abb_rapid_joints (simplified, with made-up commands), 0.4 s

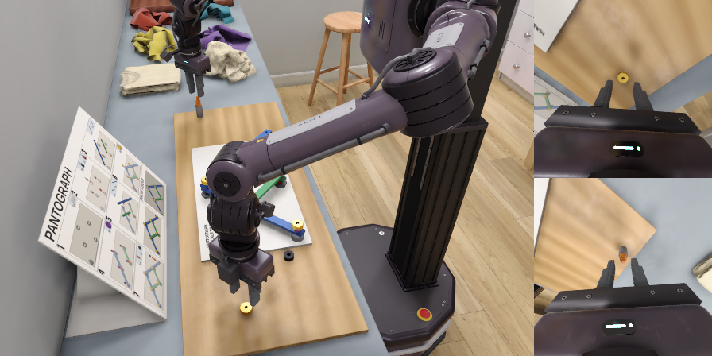R joints 100 44 -125 75 -64 14 81, 557 -343 884, 0 0 -100, 65 -76 0, 29. L joints 97 56 -124 77 -62 10 -24, 514 415 852, 0 0 -100, -68 73 0, 37. Torso joints 753. Base. Camera 540 924 1541, -12 -77 -63, -98 18 -3
T_ROB_R: MoveAbsJ [99.8,44.1,-124.5,74.6,-64.5,13.8,81.1], v10, fine, tool0;
T_ROB_R: g_MoveTo 28.7;
T_ROB_L: MoveAbsJ [96.8,55.6,-124.3,77.2,-62.2,9.9,-24.2], v10, fine, tool0;
T_ROB_L: g_MoveTo 37.4;
Set_torso [752.7];
Set_base [0.0,0.0,0.0];

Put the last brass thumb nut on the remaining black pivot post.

T_ROB_L: MoveAbsJ [95.8,55.4,-124.4,76.8,-61.2,9.6,-24.4], v20, fine, tool0;
Set_base [-0.2,-0.2,0.0];
